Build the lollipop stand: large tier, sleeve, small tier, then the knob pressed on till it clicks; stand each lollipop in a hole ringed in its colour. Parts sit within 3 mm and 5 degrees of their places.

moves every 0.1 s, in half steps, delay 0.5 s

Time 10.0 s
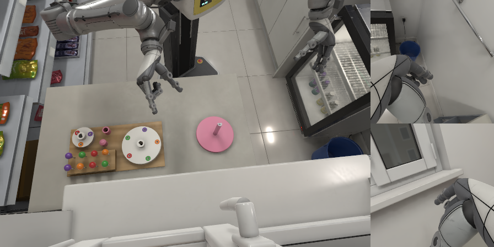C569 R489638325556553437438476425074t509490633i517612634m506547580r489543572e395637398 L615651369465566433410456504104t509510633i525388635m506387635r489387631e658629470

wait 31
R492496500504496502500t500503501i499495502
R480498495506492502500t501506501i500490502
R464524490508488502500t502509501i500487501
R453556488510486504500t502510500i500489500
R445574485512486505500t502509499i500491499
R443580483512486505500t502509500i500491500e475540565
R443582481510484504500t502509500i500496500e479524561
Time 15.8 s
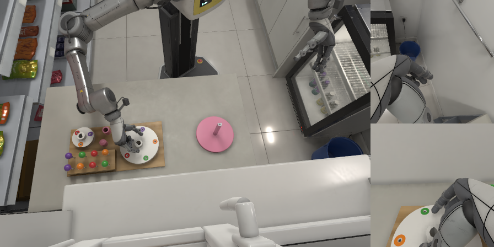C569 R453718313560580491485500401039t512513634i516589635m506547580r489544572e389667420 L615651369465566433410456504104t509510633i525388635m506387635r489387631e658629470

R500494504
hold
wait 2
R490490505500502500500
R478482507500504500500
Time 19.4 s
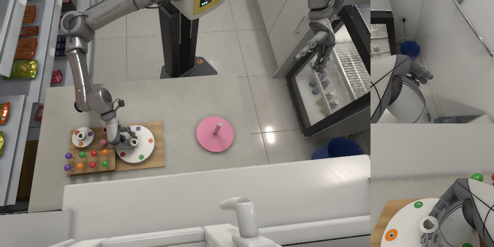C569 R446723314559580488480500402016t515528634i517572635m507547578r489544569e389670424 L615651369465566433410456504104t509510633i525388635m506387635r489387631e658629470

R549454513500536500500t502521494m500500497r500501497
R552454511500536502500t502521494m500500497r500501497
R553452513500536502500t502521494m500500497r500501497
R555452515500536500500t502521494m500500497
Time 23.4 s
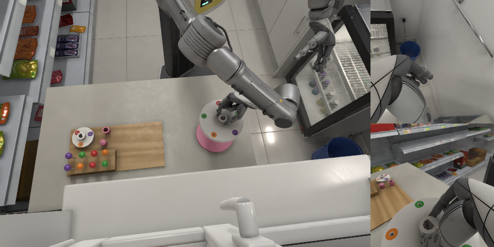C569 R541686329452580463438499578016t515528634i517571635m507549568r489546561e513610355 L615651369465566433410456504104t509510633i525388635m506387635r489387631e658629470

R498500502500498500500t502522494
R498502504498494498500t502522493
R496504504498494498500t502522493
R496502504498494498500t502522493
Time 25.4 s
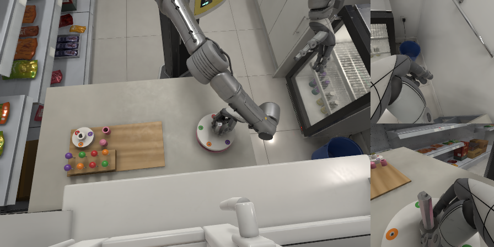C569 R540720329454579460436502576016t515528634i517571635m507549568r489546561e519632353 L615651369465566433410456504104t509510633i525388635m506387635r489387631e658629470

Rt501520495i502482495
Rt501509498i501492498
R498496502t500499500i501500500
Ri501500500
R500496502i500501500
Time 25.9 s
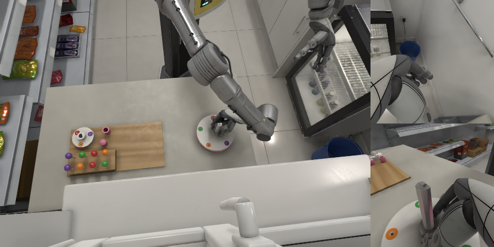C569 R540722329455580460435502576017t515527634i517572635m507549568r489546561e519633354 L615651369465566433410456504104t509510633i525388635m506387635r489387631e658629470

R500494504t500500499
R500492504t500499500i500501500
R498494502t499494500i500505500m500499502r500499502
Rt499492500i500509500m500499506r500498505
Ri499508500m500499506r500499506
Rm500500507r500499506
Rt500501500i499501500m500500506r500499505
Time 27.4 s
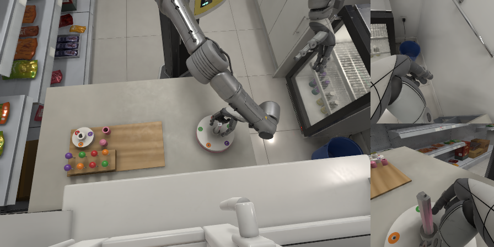C569 R541714330456580458433502575036t513515634i516587635m507547580r489544571e518627353 L615651369465566433410456504104t509510633i525388635m506387635r489387631e658629470

R414466506500478502500
R400494503500480502500
R394510501500484504500
R394514499500484504500
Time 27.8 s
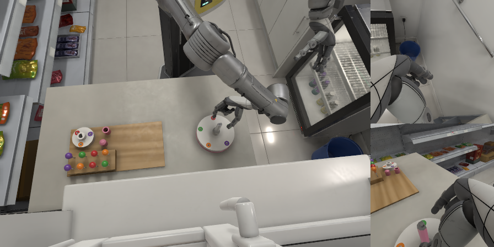C569 R540695332462579452423503564037t513514634i516587635m507547580r489544571e513610355 L615651369465565433410456504104t509510633i525388635m506387635r489387631e658629470

R396514501500484502500
R396516501500484502500e424490502
R396516501500484502500e420498504
R396516501498484502500e402516503
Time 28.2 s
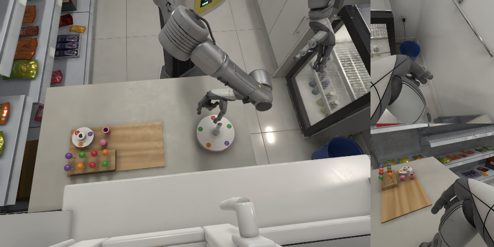C569 R520691333470578446414502551037t513514634i516587635m507547580r489544571e495601353 L615651369465566433410456504104t509510633i525388635m506387635r489387631e658629470

R394520501498484502500e396524507
R396520501500484502500e391528515
R398520503500484502500e385534524
R396522503498484502500e386532534
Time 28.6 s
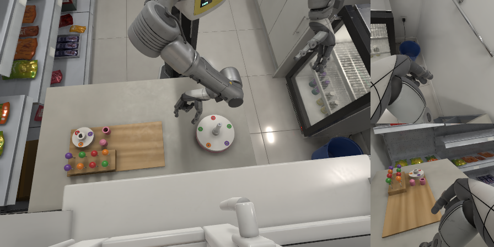C569 R498695332477578442408502539037t513514634i516587635m507547580r489544571e476599354 L615651369465566433410456504104t509510633i525388635m506387635r489387631e658629470

R398522501498484502500e390530544
R398522501498482502500e389530556
R398524501498482502500e395524565
R398526501498484500500e408516569
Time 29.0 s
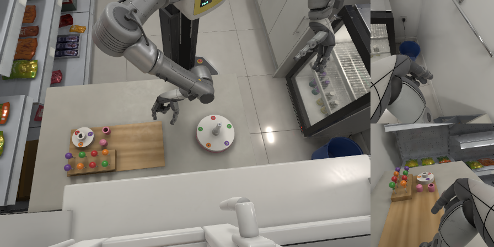C569 R476700332484578439404501527037t513514634i516587635m507547580r489544571e450605358 L615651369465566433410456504104t509510633i525388635m506387635r489387631e658629470

R398526501498484500500e418508574
R398526501498482502500
R398526501498482502500
R398526501498482500500
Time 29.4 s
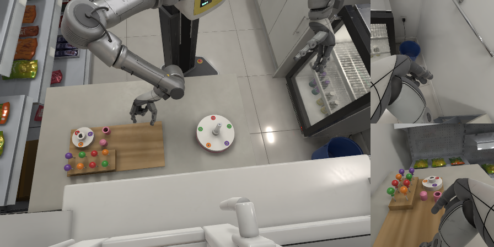C569 R454705331492577437401501513037t513514634i516587635m507547580r489544571e425611371 L615651369465566433410456504104t509510633i525388635m506387635r489387631e658629470

R404526501498484500500e472488549
R412524502498484502500e486484531
R436524503498488502500e497492510
R464526502500492500500
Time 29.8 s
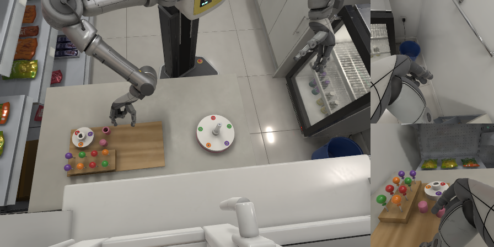C569 R432712331500576435400500500037t513514634i516587635m507547580r489544571e408611388 L615651369465566433410456504104t509510633i525388635m506387635r489387631e658629470

R486520501
R496508502
hold
hold
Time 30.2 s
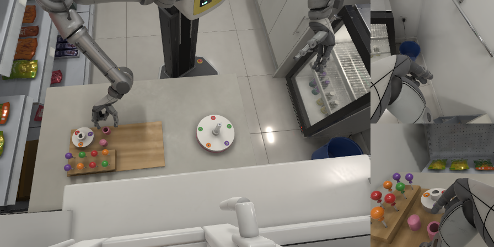C569 R414717331508575435401500488037t513514634i516587635m507547580r489544571e403609397 L615651369465566433410456504104t509510633i525388635m506387635r489387631e658630470

R500514502t500502500i500499500
R500530500t501505500i500496500
R500532500i500495500
R500522502i500495500
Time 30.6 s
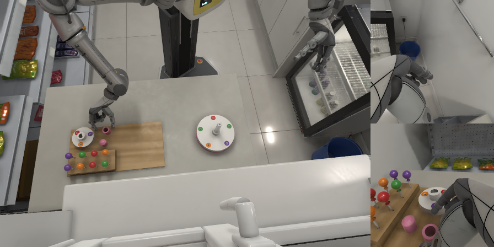C569 R412720331509576435401500487037t513514634i516587635m507547580r489544571e404609395 L615651369465566433410456504104t509510633i525388635m506387635r489387631e658629470

R500510504t500502500i500495500
Ri500495500
Rt500502500i500495500
Rt500503500i500495500
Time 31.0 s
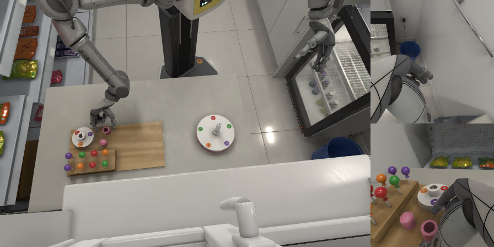C569 R412726330509576435401500487032t513518634i516584635m507547580r489544571e407612389 L615651369465566433410456504104t509510633i525388635m506387635r489387631e658629470

Rt501504500i500495500
Ri500495500
Rt501504500i500495500
Ri500495500
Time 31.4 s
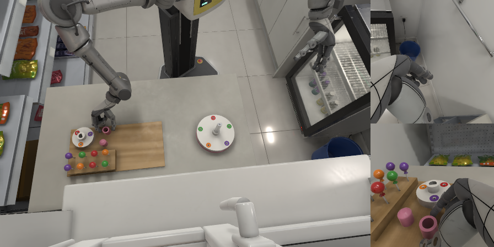C569 R412727331509576435401500487027t514520634i516578635m507547580r489544571e408612387 L615651369465566433410456504104t509510633i525388635m506387635r489387631e658629470

Rt501503500i500495500
Rt500500501i500499500
Rt500505499i500494498m500500499
Rt501512497i502488496m500500496r500500497
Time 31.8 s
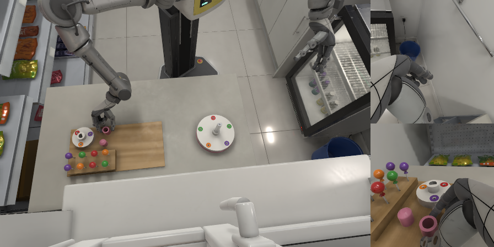C569 R412727330509576435401500487020t514524634i516573635m507547580r489544571e408613387 L615651369465566433410456504104t509510633i525388635m506387635r489387631e658629470

R502494502t501518496i502484495
R504478502t501517496m500500497r500500497
R512460503498498500500t501517496m500500497r500500497
R542460504t501517496m500500497r500500497
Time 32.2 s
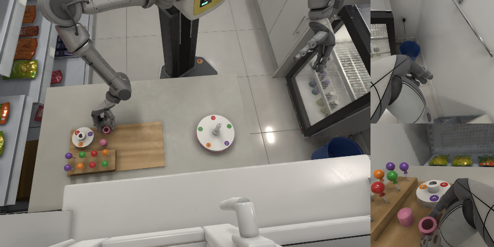C569 R412727330509576435401500487018t514525634i516570635m507547580r489544571e408612387 L615651369465566433410456504104t509510633i525388635m506387635r489387631e658629470

R576466504500496500500t501517496i502484495m500500497r500500497
R596470501500494500500t501517496m500500497r500501497
R604470499t501517496m500500497r500501497
R606470499500496500500t501517496m500500497r500501497
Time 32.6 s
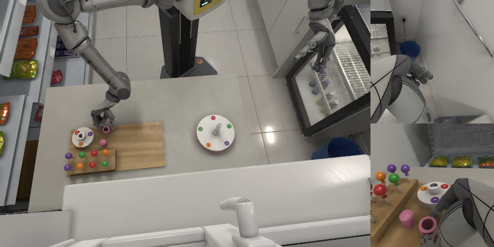C569 R413723330509575435401500487016t515526634i516569635m507548576r489544567e406610391 L615651369465566433410456504104t509510633i525388635m506387635r489387631e658629470

R604470501500494500500t501517496m500500497r500501498
R602470503498494500500t501517496m500501497
R604470501498496500500t501517496r500502499
R606472501500496500500t501517496
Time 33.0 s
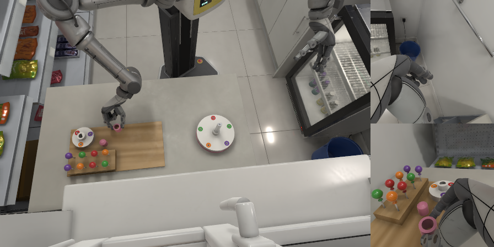C569 R433716330511575435401500484016t515526634i516568635m507548572r489545563e408611388 L615651369465566433410456504104t509510633i525388635m506387635r489387631e658629470

R606472501500494500500t501517496
R604470501t501517496e575506438
R604468501498496498500t501517496
R604470501498494500500t501517496
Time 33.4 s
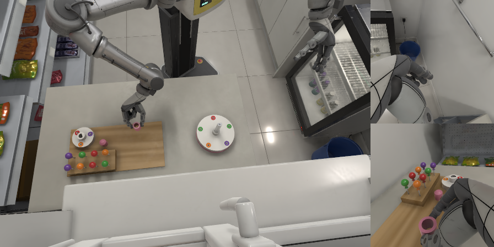C569 R455710330513575436402500481016t515526634i516568635m507549568r489546561e417614377 L615651369465566433410456504104t509510633i525388635m506387635r489387631e658629470

R604472501500494500500t501517496
R604470501t501517496
R604470501500496500500t501517496
R604470501500494500500t501517496
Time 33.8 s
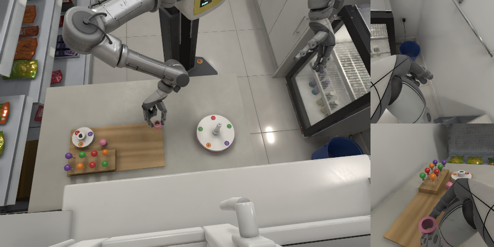C569 R479704330515575436403500477016t515526634i516568635m507549568r489547560e432615364 L615651369465566433410456504104t509510633i525388635m506387635r489387631e658629470

R604470501498494500500t501517496e592496473
R604470503498494498500t501517496i503485496e601482481
R604470503t501517496e609464489
R598470503500496500500t501517495e602458497
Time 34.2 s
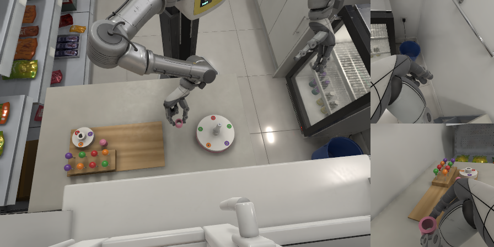C569 R502698330516576437403500474016t515526634i516568635m507549568r489547560e451617354 L615651369465566433410456504104t509510633i525388635m506387635r489387631e658629470

R586474502500494500500t501517496i502484495e596458507
R558492503t500516496e566478505
R532508502t501516496e540502500
R512510501t501516496
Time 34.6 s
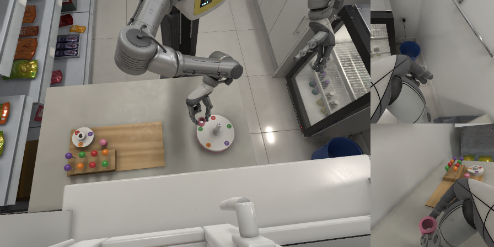C569 R525692329519575437404500471016t515527634i517569635m507549568r489547560e472613350 L615651369465566433410456504104t509510633i525388635m506387635r489387631e658629470

R502504502500498500500t501516496
Rt501516496
Rt501516496
Rt501516496
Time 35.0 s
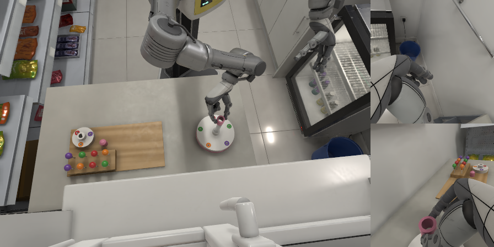C569 R539690329520575438405500469016t515527634i517569635m507549568r489547560e487607351 L615651369465566433410456504104t509510633i525388635m506387635r489387631e658629470

R496504500t501516496
R494512500t501516496
R496518502t501516496
R498524502t501516496
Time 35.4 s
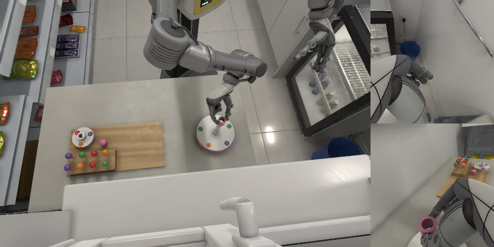C569 R539691329521575438405500468016t515527634i517569635m507549568r489547560e488608351 L615651369465566433410456504104t509510633i525388635m506387635r489387631e658629470

R500532502t501516496
R500542504t501516496
R500554504t501516496
R498560502t501516496
R498556502t501516496
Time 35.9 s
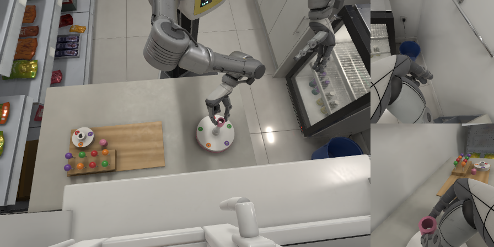C569 R539694329521575438405500468016t515527634i517569635m507549568r489547560e488610350 L615651369465566433410456504104t509510633i525388635m506387635r489387631e658629470

R500548504t501516496
R500534504t501516496
R498522502t501516496
R498508502t501516496
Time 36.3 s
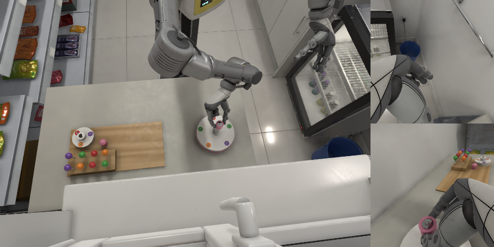C569 R539705329521575438405500468016t515527634i517569635m507549568r489547560e492618349 L615651369465566433410456504104t509510633i525388635m506387635r489387631e658629470

Rt501516496
R500498502t501516496
Rt501516496
Rt500512497i501488496
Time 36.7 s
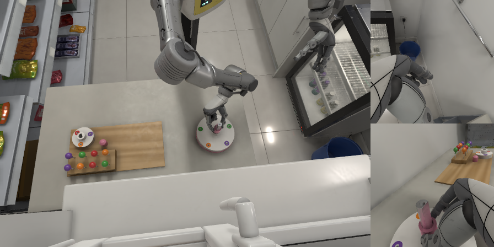C569 R539715329521575438405500468016t515527634i517569635m507549568r489547560e494624348 L615651369465566433410456504104t509510633i525388635m506387635r489387631e658629470

R500498502500498500500t500504499i500496499
R498498502500494500500t500499500i500501500
hold
hold
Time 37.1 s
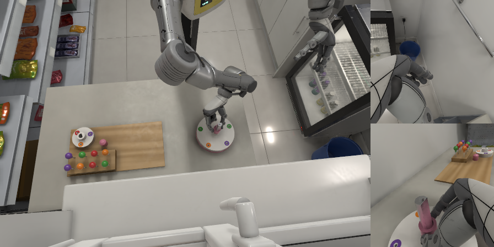C569 R539715329521575438405500468016t515527634i517569635m507549568r489547560e494625348 L615651369465566433410456504104t509510633i525388635m506387635r489387631e658629470

Rt500499500i500501500
Rt499497500i500503500
Rt499493500i500509500m500499504r500498503
Rt499492500i500511500m500499506r500497507
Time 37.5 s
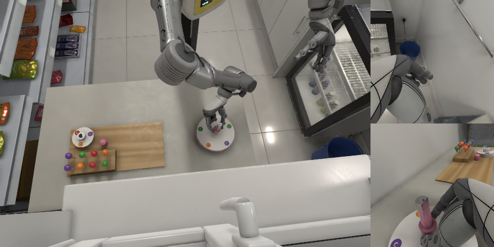C569 R538715329522576438406500466018t514525634i517570636m507549568r489547560e494624348 L615651369465566433410456504104t509510633i525388635m506387635r489387631e658629470

Rt499496500m500500506r500497507
Rm500500507r500499506
R500496504t500501500m500500506r500500504
R497482510t500498500i500504500m500499504r500500503
R489468517t499495500i499506500m500499502
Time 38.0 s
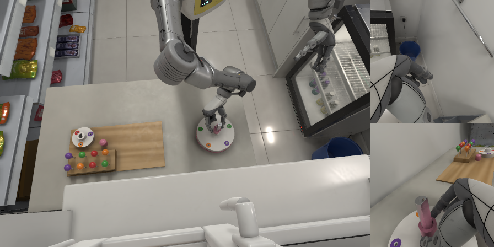C569 R538716329522576438406500466026t514520634i517577636m507548570r489546562e494624348 L615651369465566433410456504104t509510633i525388635m506387635r489387631e658629470

R465466526498502500500
R438474531i500502500
R413488518e438482501
R398498499500502500500e420484504
